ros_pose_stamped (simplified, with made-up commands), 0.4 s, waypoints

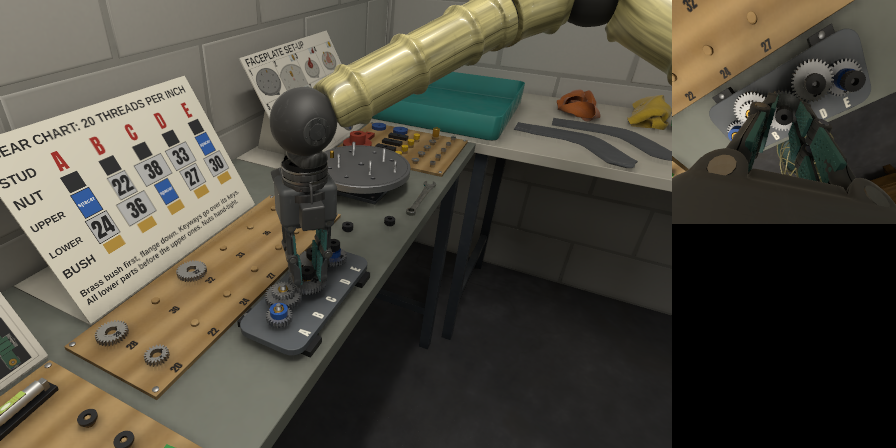R 739 -32 70, 0 0 -100, -59 -81 0, 26. Camera 356 402 509, 51 -67 -53, -79 -61 1
pose: {position: {x: 0.7392, y: -0.0320, z: 0.0702}, orientation: {x: 0.951, y: -0.308, z: 0.000, w: 0.000}}
gripper: {position: 0.0264}

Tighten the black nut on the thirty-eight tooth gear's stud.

pose: {position: {x: 0.7402, y: -0.0316, z: 0.0703}, orientation: {x: 0.966, y: -0.258, z: 0.000, w: 0.000}}
gripper: {position: 0.0337}
